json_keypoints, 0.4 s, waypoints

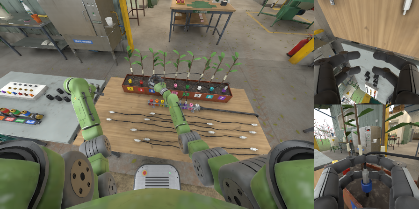R 756 43 958, 82 57 6, 57 -82 -4, 0, tips 19 -7 132, 18 5 133, -18 9 129, -18 -13 132. L 588 442 956, 51 24 -83, -86 20 -47, 24, tips 18 20 131, 18 -20 130, -18 -20 131, -18 20 131. Base. Head 0 55. Camera 108 1 1522, 57 0 -82, 0 -100 0
{"right": {"points": [657.5, -24.5, 951.1, 750.5, 51.5, 958.5, 761.9, 35.1, 957.7], "thumb": [19.2, -7.4, 132.1], "index": [18.4, 5.3, 132.9], "middle": [-18.4, 9.0, 129.1], "ring": [-18.4, -13.5, 131.9]}, "left": {"points": [527.3, 412.4, 1055.8, 569.0, 445.9, 946.2, 606.9, 437.2, 966.7], "thumb": [18.4, 19.8, 130.8], "index": [18.4, -20.2, 130.3], "middle": [-18.4, -20.0, 130.5], "ring": [-18.4, 20.0, 130.8]}, "base": [0.0, 0.0, 0.000], "head": [0.001, 0.958]}

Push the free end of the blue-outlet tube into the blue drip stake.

{"right": {"points": [656.6, -24.8, 950.9, 749.7, 51.4, 957.8, 761.0, 34.9, 957.0], "thumb": [18.1, -5.9, 124.7], "index": [18.4, -0.2, 121.4], "middle": [-18.4, 2.5, 122.6], "ring": [-18.4, -2.5, 122.0]}, "left": {"points": [526.6, 412.3, 1056.1, 568.5, 445.9, 946.5, 606.3, 437.2, 967.1], "thumb": [18.3, 19.7, 130.8], "index": [18.4, -20.1, 130.3], "middle": [-18.4, -20.4, 130.4], "ring": [-18.4, 20.4, 130.6]}, "base": [0.3, -0.5, 0.000]}
